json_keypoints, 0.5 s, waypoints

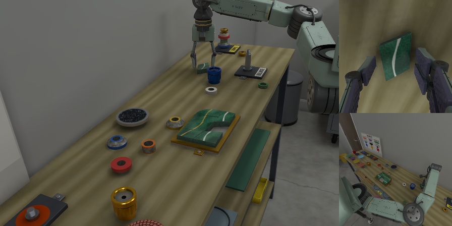R 743 -254 34, 0 0 -100, 91 42 0, 60. Base. Camera 114 868 526, 51 -71 -49, -83 -56 -6
{"arm": {"points": [742.7, -254.1, 153.9, 706.4, -270.7, 33.9, 778.9, -236.6, 34.0]}, "base": [0.0, 0.0, 0.000]}

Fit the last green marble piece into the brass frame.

{"arm": {"points": [742.3, -254.1, 154.0, 715.6, -266.9, 34.0, 769.7, -240.8, 34.1]}, "base": [-0.5, -0.8, 0.000]}
